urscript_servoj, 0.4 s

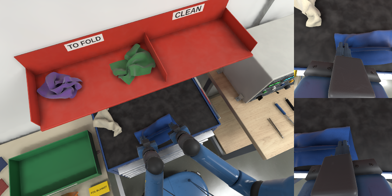R joints -34 -12 113 -26 -64 25, 468 -59 47, 70 0 -71, 16 -98 15, 3. L joints -24 -18 118 -20 -59 22, 457 116 48, 70 0 -71, -8 -99 -8, 4. Torso joints 841. Base. Camera 238 157 991, 42 -14 -90, -37 -93 -2
servoj([-0.5932, -0.2126, 1.9732, -0.4496, -1.1134, 0.4392]) # right
rq_move(247) # right
servoj([-0.4271, -0.3178, 2.0618, -0.3467, -1.0365, 0.3810]) # left
rq_move(243) # left
set_torso([0.841])
set_base([0.000, 0.000, 0.0000])

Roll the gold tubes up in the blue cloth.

servoj([-0.5944, -0.2128, 1.9600, -0.4542, -1.1091, 0.4570]) # right
servoj([-0.4300, -0.3212, 2.0474, -0.3583, -1.0214, 0.4042]) # left
rq_move(244) # left
